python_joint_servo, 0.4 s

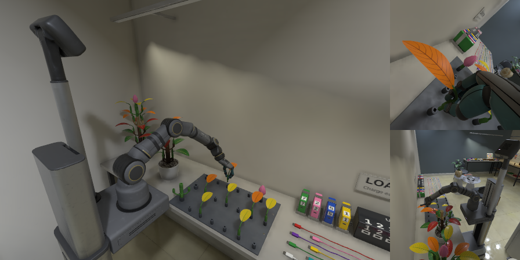R joints 4 56 -9 72 -38 52 105, 570 -189 84, 1 0 -100, 1 -100 0, 4, tips 13 30 104, 21 45 106, 6 48 105. Torso joints 582. Base. Camera -283 -624 715, 74 59 -34, 62 -78 -2
arm.servo_j([0.063, 0.983, -0.163, 1.256, -0.659, 0.906, 1.832])
arm.gripper.move(0.004)
arm.move_thumb(0.013, 0.030, 0.104)
arm.move_index(0.021, 0.045, 0.106)
arm.move_middle(0.006, 0.048, 0.105)
torso.move(0.582)
base.move(0.000, 0.000, 0.000)

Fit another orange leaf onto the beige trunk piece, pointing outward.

arm.servo_j([0.081, 0.575, -0.079, 1.518, -0.718, 0.899, 1.570])
arm.gripper.move(0.000)
arm.move_thumb(0.014, 0.037, 0.102)
arm.move_index(0.020, 0.042, 0.104)
arm.move_middle(0.005, 0.045, 0.104)
torso.move(0.581)
